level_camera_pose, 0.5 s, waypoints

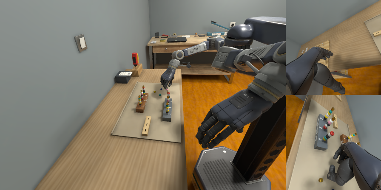R 138 518 863, -10 99 7, -62 -1 -79, 10, tips 17 29 106, 18 65 108, 6 43 74, -10 40 66, -21 39 59. L 189 314 261, 0 100 0, 99 0 15, 96, tips 15 12 123, 21 -106 124, 4 -106 125, -13 -107 122, -28 -104 102. Base. Camera 1402, -4 55 84, 100 8 0
R534629466490599507438499421010t500500500i500500500m500500500r500500500l500500500 L547578315500600500599500515096t500500500i500500500m500500500r500500500l500500500 B500500500

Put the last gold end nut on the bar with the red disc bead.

R536642478500600500433500425010i500499500m500500499
